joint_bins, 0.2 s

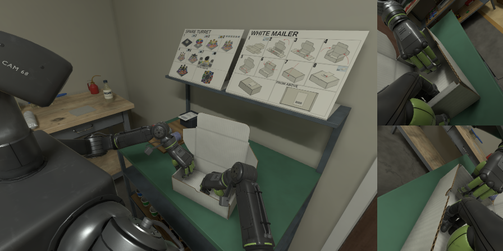R joints 33 37 -31 102 77 -80 -58, 462 -149 897, 16 4 -99, -2 100 3, 50, tips 8 2 125, 20 66 124, 4 68 126, -12 69 121, -21 38 55. L joints 54 24 -57 94 73 -72 -37, 481 4 919, 11 1 -99, -1 100 1, 5, tips 14 -32 125, 21 -52 123, 4 -52 122, -12 -52 117, -22 -39 54. Torso joints 456. Base. Camera -3 -370 1501, 72 50 -48, 57 -82 -1

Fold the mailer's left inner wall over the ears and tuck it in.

128 128 128 128 128 128 128 126 128 128 128 128 128 128 128 128 128 128 128 128 128 128 128 126 128 127 126 127 130 126 0 128 128 128 128 128 128 128 128 128 128 128 128 128 128 128 128 128 128 128
